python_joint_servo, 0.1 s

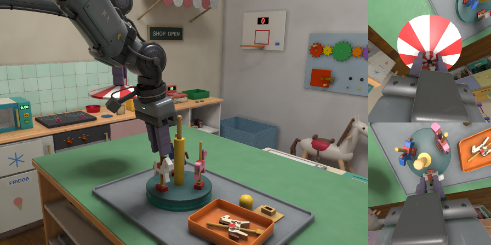R joints -22 -7 -40 85 46 -53 -3, 230 -7 144, 18 -1 -98, -7 -100 -1, 20. L joints -26 -2 2 119 -14 -93 -34, 278 236 274, 0 0 -100, -71 -71 0, 35. Torso joints 750. Base. Camera -203 -550 398, 66 71 -27, 73 -68 1
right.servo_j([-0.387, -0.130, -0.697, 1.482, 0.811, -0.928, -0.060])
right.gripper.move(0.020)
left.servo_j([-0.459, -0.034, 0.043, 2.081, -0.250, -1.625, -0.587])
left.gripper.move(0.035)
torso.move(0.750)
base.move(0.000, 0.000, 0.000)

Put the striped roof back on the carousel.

right.servo_j([-0.394, -0.122, -0.721, 1.519, 0.861, -0.968, -0.093])
left.gripper.move(0.021)
